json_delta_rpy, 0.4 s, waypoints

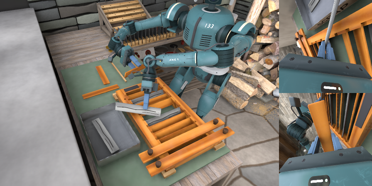R 504 -84 979, 0 95 -30, 0 -30 -95, 39. L 625 110 912, 48 36 -80, -65 -46 -60, 6. Base. Camera 1067 562 1544, -50 -56 -66, -75 67 0

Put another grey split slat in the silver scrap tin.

{"right": {"position": {"x": 0.0, "y": 0.0, "z": -0.1}, "grip": 0.26}, "left": {"position": {"x": 0.0, "y": -0.4, "z": 0.0}, "rotation": {"roll": 0.0, "pitch": -0.2, "yaw": 0.0}, "grip": 0.00}, "base": {"forward": 12.7, "left": 30.3, "turn_left": -11.2}}
